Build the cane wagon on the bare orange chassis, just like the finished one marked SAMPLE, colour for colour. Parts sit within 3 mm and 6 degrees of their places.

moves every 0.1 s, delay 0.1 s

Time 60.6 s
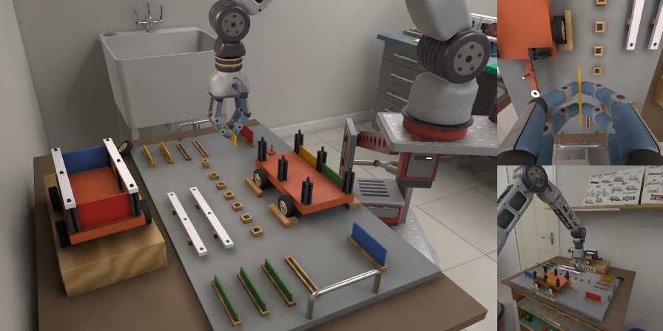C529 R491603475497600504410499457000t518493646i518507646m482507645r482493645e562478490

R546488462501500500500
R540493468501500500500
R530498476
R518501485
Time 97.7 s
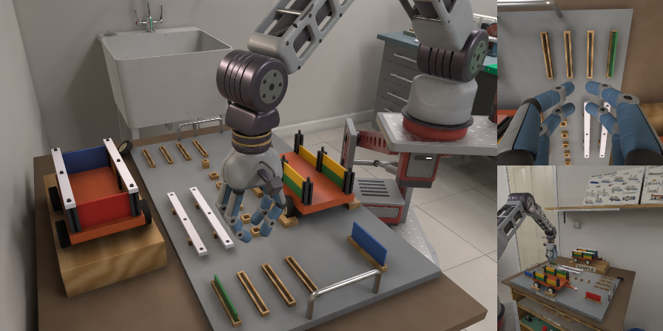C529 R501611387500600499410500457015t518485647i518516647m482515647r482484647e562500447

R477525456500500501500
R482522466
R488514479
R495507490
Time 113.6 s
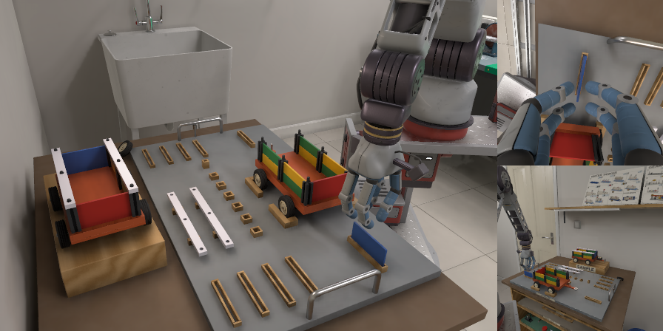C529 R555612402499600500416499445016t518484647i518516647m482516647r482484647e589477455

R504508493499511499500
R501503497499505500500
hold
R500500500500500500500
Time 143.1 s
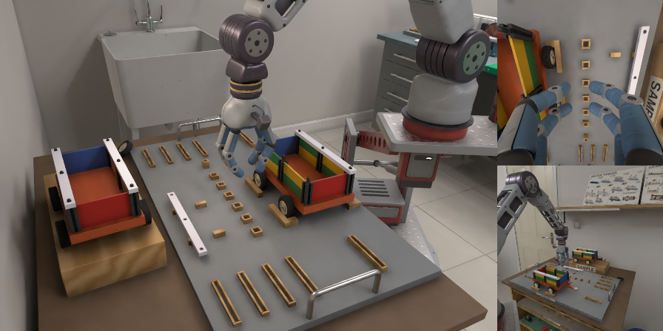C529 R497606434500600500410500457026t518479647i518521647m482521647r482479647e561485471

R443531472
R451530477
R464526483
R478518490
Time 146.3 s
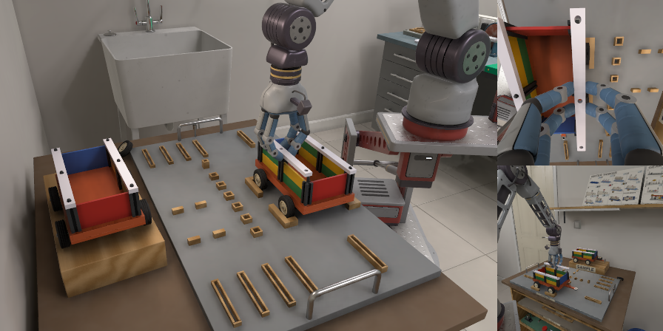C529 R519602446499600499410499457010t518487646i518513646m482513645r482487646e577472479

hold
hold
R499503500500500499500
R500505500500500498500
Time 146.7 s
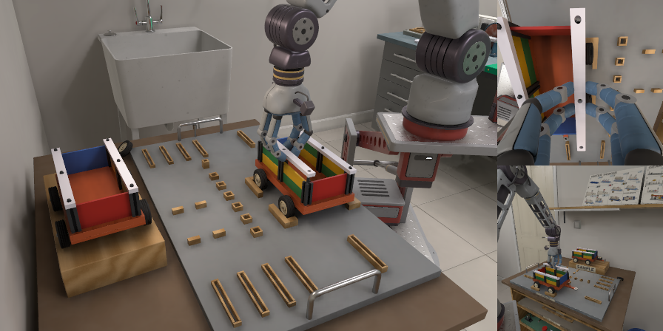C529 R520602446499600499410499457010t518487646i518513646m482513645r482487646e578472479

R500507500
R500507500
R500508500
R500507500
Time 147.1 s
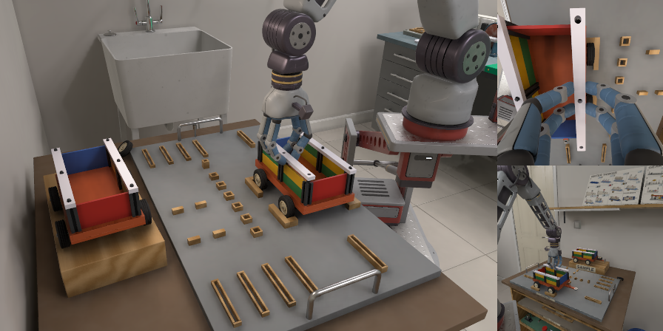C529 R520604446501600499410501457010t518487646i518513646m482513645r482487646e576473478

hold
hold
hold
R500501500t500518491i500474486m500475487r500526487
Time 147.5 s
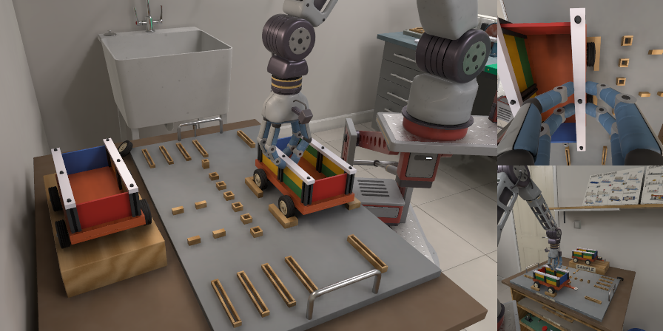C529 R520606446501600500410501457010t518487646i518513646m482513645r482487646e575474478

Rt500506498i500490497m500491497r500509497
Rt500499500i500500501m500500501r500500501
R500501500i500501500m500501500r500499500
R500501500499500500500t500500499
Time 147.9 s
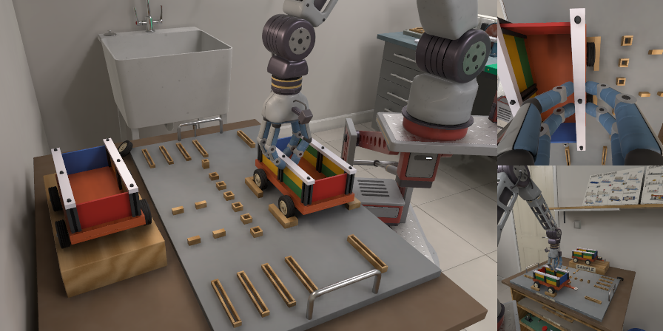C529 R520606446501600499410501457013t518485646i518514647m482514646r482486647e575474478

Rt500500499i500500499m500500499r500500499
Rt500498499i500502499m500502499r500498499
R500501500t500495500i500506500m500505500r500495500
Rt500494501i500507500m500507500r500494500
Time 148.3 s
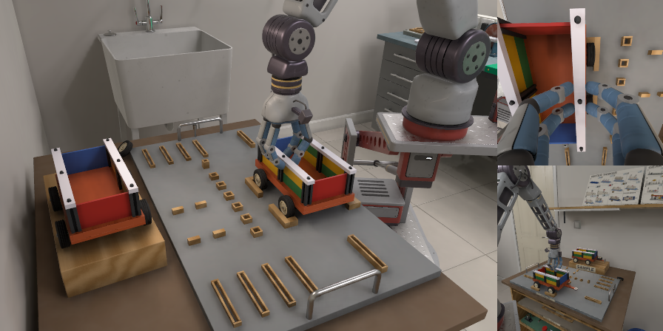C529 R520606446501600499410500457016t518484645i518516646m482516646r482484646e574474478

R500499500t500496501i500505501m500505501
R500494500m500502501r500498501
R500487500
R500475500
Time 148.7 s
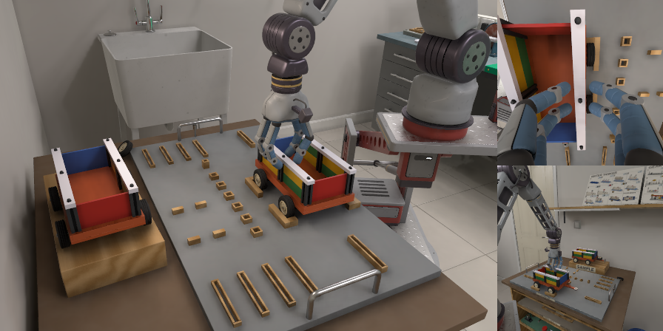C529 R520605446501600499410500457027t518479646i518522647m482521646r482479646e575473478

R500464500i500499500
R501453497
R503451494501500500500
R503466494
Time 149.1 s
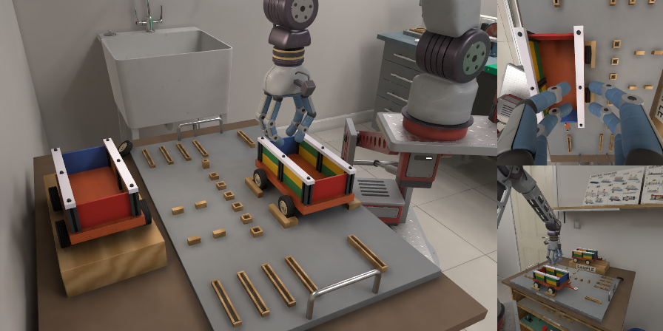C529 R520590445501600498410500457026t518479646i518521647m482521647r482479647e582469482

hold
hold
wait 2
R500500500
hold
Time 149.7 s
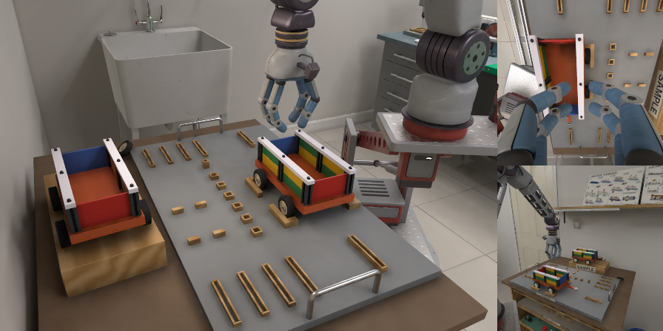C529 R521584444501600499410501457026t518479646i518521647m482521647r482479647e587467484

R501500499 B500499499
R502500498 B499499498
R503500497500499500500 B499500497
R504499497 B499500496
R505501495500499500500 B500499495
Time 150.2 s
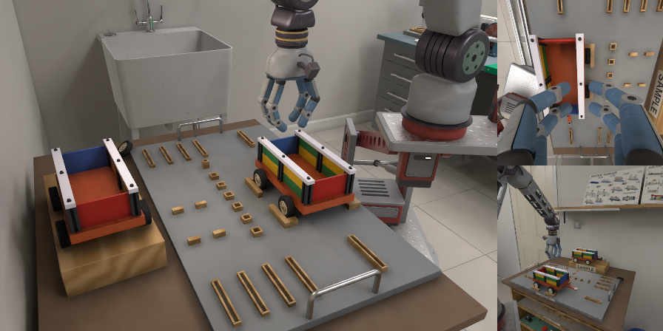C529 R521584444501600499410501457026t518479646i518521647m482521647r482479647e586466484

R506500494500499500500 B499499494
R507500492500498500500 B498500493
R509499492 B498499492
R510500491500498500500 B498498491
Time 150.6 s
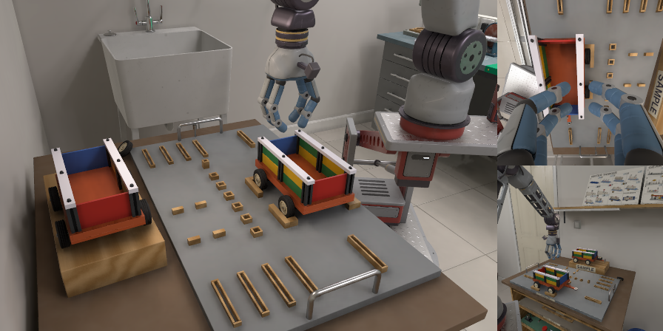C529 R521584444501600499410500457026t518479646i518521647m482521647r482479647e586466484

R510501490500498500500 B498499489
R512500489500497500500 B498499488
R513500487 B498499487
R514500486499497500500 B497498487
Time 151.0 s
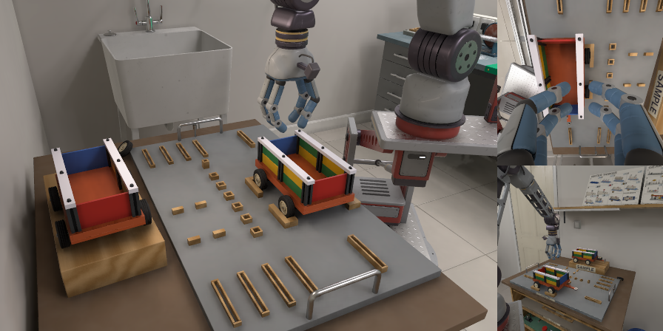C529 R521584444501600500410500457026t518479646i518521647m482521647r482479647e585466485

R515500486499497500500 B497498486
R515501485500497500500 B497498484
R518499484500497500500 B497498483
R518500483500496500500 B497498483
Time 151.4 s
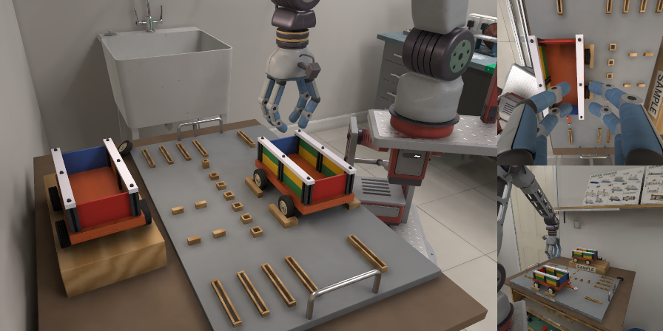C529 R521584444500600499410500457026t518479646i518521647m482521647r482479647e584465487

R519500482500496500500 B496498482
R520500481500496500500 B496497481
R520500481500496499500 B496496480
R521500480500496499500 B496497479
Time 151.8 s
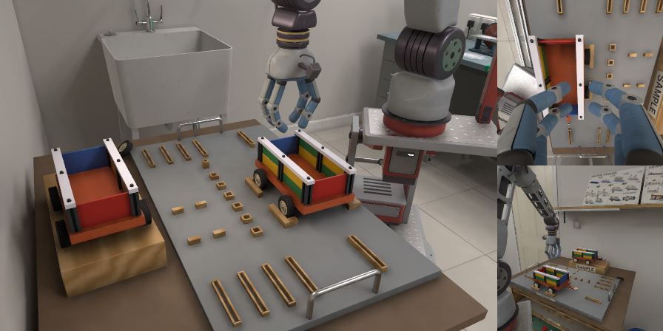C529 R521584444500600499410500457026t518479646i518521647m482521647r482479647e582464489

R523500480500496500500 B496497478
R524500479499496500500 B496497478
R524500478499495500500 B496497477
R525500477500495500500 B496496477
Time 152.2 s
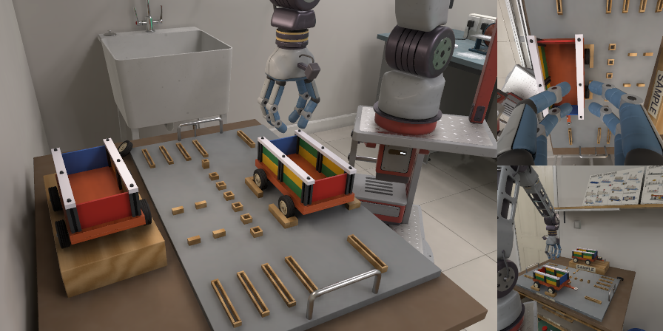C529 R521584444501600499410500457026t518479646i518521647m482521647r482479647e579464491

R525501477500495499500 B496496476
R527500477500495499500 B495496476
R528499476500495500500 B495496475
R527500475500495500500 B496495474
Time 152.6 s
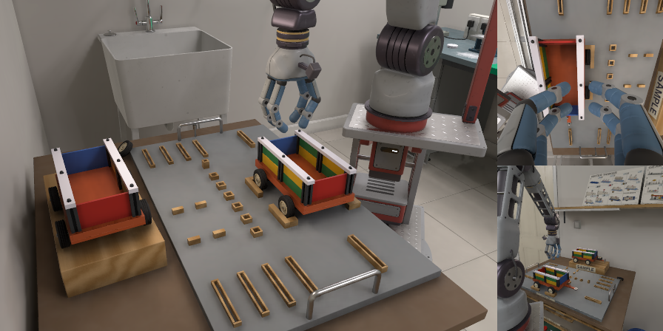C529 R521584444501600499410500457026t518479646i518521647m482521647r482479647e576463494

R528500476499495500500 B496495474
R528501475499495499500 B496496474
R530499475500495500500 B495496474
R529500474500495500500 B496495473
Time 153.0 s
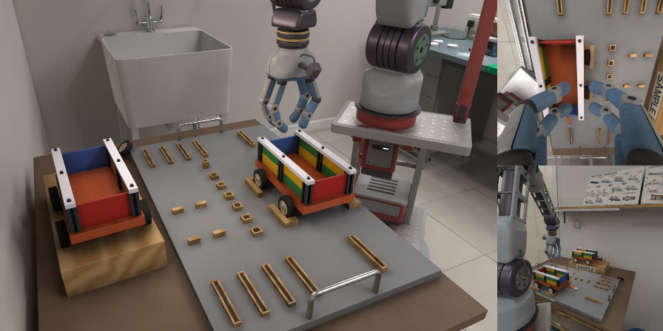C529 R521584444501600499410500457026t518479646i518521647m482521647r482479647e573463498

R530500475500494500500 B496494473
R530501475500494499500 B495494472
R531499475500494499500 B495495472
R530500475499495500500 B496495472
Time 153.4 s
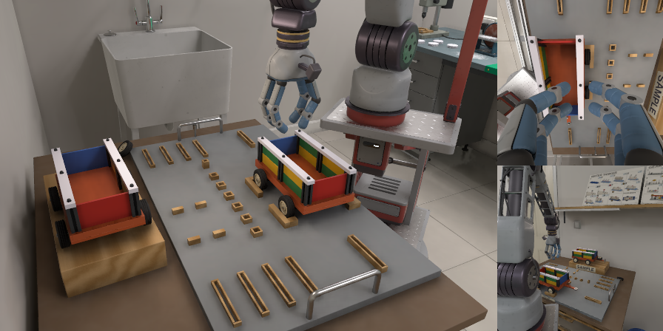C529 R521584444501600500410500457026t518479646i518521647m482521647r482479647e569463501

R530500474499495500500 B497495473
R531500475500495500500 B496494473
R531500474500494499500 B496494473
R531500475500494499500 B496494473
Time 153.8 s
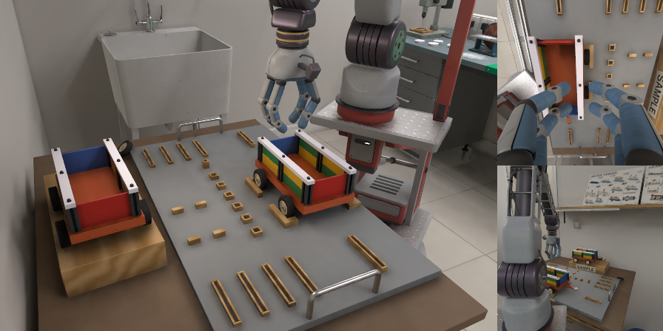C529 R521584444500600500410500457026t518479646i518521647m482521647r482479647e565463504

R530500475500494499500 B497494473
R531500476500495500500 B497494473
R530501476499495500500 B497495474
R530500476499495500500 B496495474
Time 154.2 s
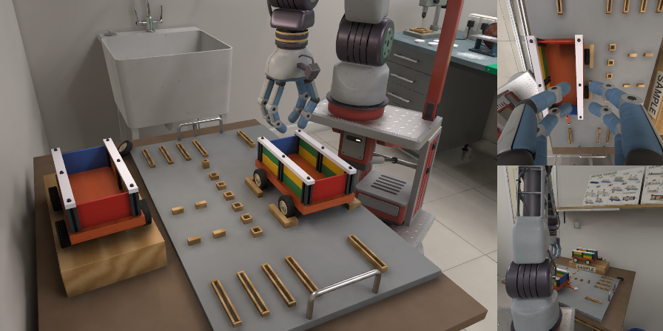C529 R521584444501600500410500457026t518479646i518521647m482521647r482479647e560463507

R529500476500495500500 B497494474
R529499477500495500500 B498494474
R529500477500495499500 B498494475
R529499478499495499500 B497495476
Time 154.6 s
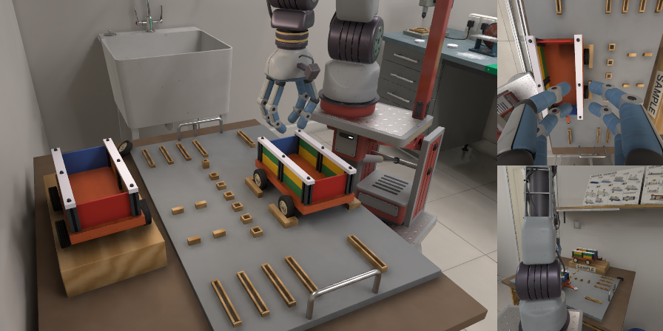C529 R521584444500600499410500457026t518479646i518521647m482521647r482479647e556464510

R527501478500495499500 B497495477
R527500480500495500500 B498495477
R526501480500496500500 B498495477
R526499481499496500500 B498495478
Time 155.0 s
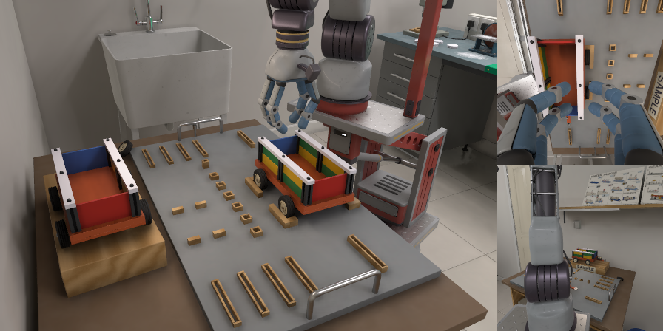C529 R521584444501600500410500457026t518479646i518521647m482521647r482479647e553465513

R525500481499496500500 B499495479
R523500481500496500500 B499495480
R523500482500496500500 B498495480
R522500483500496499500 B498496481
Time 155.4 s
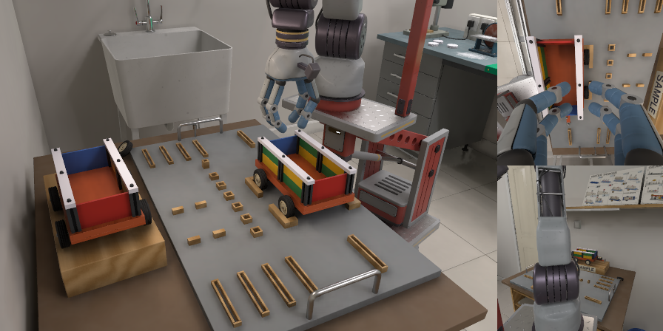C529 R521584444500600499410500457026t518479646i518521647m482521647r482479647e550466515

R521500485500496499500 B499496482
R520500485500497500500 B499496483
R519500486500497500500 B499496484
R518500487499497500500 B499497485
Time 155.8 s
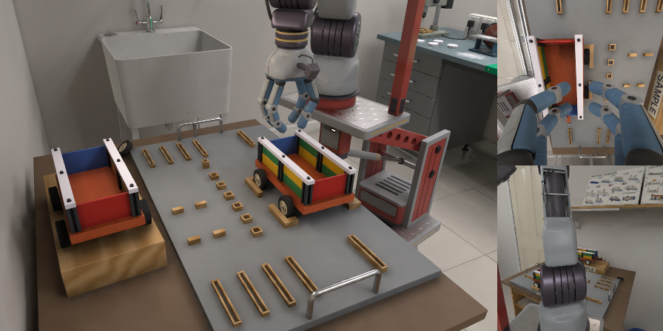C529 R521584444500600499410500457026t518479646i518521647m482521647r482479647e547467517

R516501487500497500500 B500497486
R516500488500497500500 B500497487
R514500489 B499497488
R514499491499498500500 B499498489
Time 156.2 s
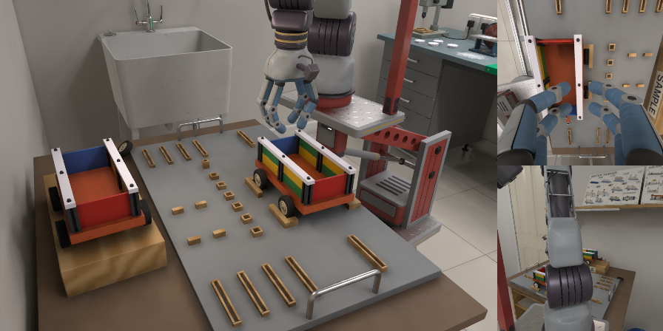C529 R521584444501600500410500457026t518479646i518521647m482521647r482479647e545468518

R511500491500498500500 B500498490
R510500492500498500500 B500498491
R509500493 B499498492
R508500495500499499500 B499498493
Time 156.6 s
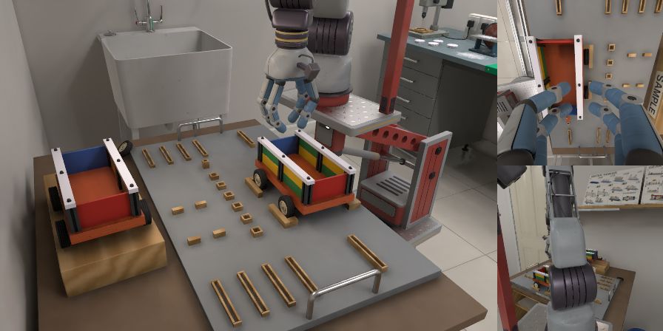C529 R521584444500600499410500457026t518479646i518521647m482521647r482479647e544468519

R507500495500499499500 B500499495
R505500496500499500500 B500499496
R504500497 B500499497
R502500499500499500500
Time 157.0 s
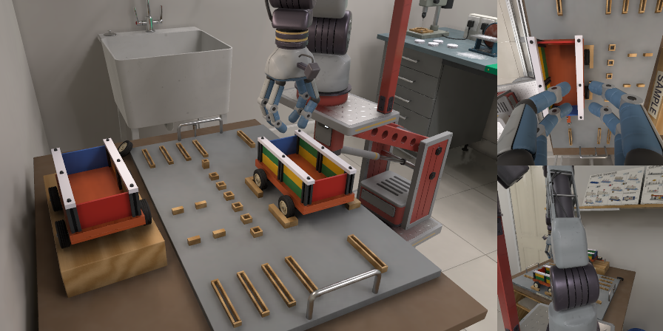C529 R521584444501600499409500458026t518479646i518521647m482521647r482479647e544468519

B500500499
hold
hold
R500500500
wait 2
R491497505499496499500t500497500i500504500m500504500r500497500
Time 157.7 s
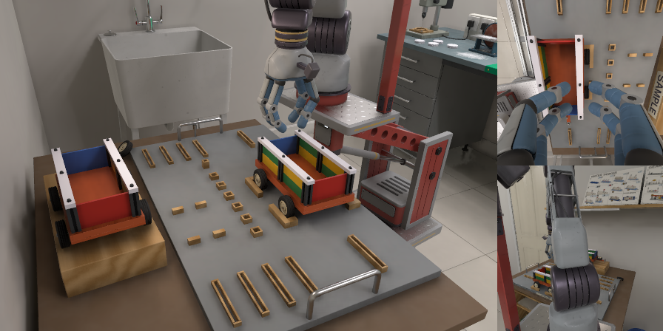C529 R521584444501600499410501457026t518479646i518521647m482521647r482479647e544469520

R481496512499492497500t500493500i500507500m500507500r500493500
R465499522498486494500t500490500i500510500m500510500r500490500
R453506529497482492500t500490500i500511500m500510500r500489500
R444511534496479491500
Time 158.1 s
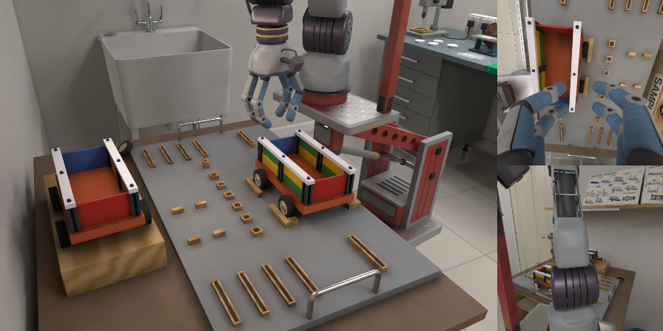C529 R512583450507600498417504445041t518471646i518528647m482528647r482472647e540468522

R443514535496477491500
R443516535496476491500m500502500
R443517535496476491500
R443519534497477491500
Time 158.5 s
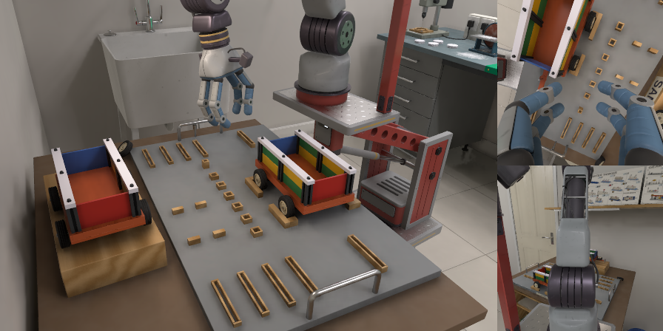C529 R489589463521598496439510422052t518466646i518534647m482533647r482466647e526471524

R444519534497477491500
R444520534497477491500
R444520534496477491500
R444522534496477491500
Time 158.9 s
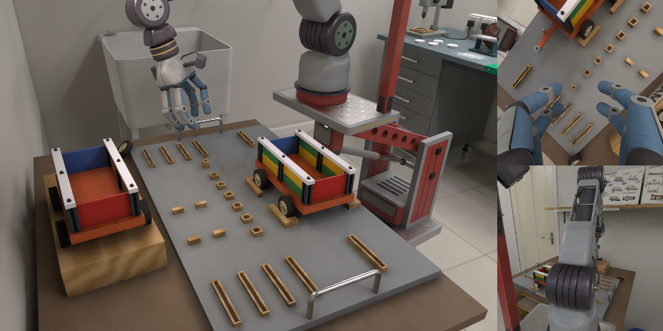C529 R466597477534594501468512406052t518466646i518534647m482534647r482466647e507480524

R445522533496478491500
R445524533497478492500
R446524533497478492500
R446526533497478492500
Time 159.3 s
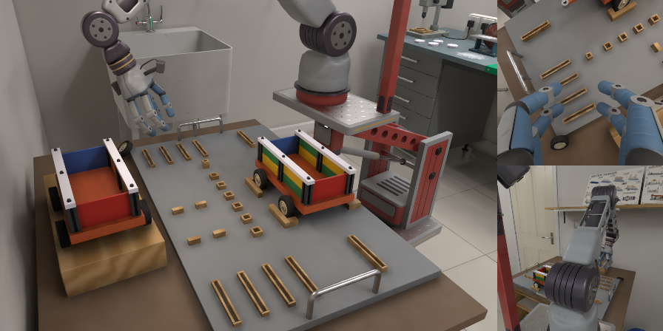C529 R444605490544589508499509400052t518466646i518534647m482534647r482466647e487495524

R446527532497478491500
R448529531497479492500
R453531528497480493500
R465529521498485495500
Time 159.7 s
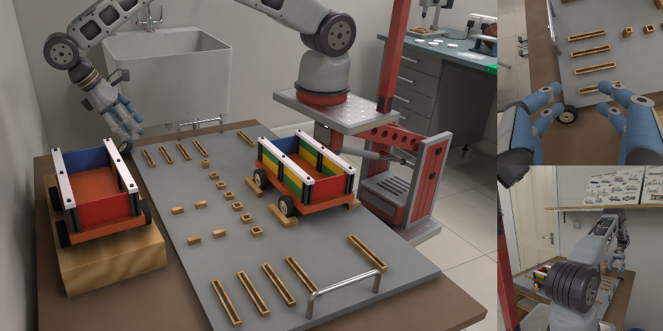C529 R423616503551584518529503404052t518466646i518534647m482534647r482466647e470519526

R478525513499490496500
R490514506
hold
hold
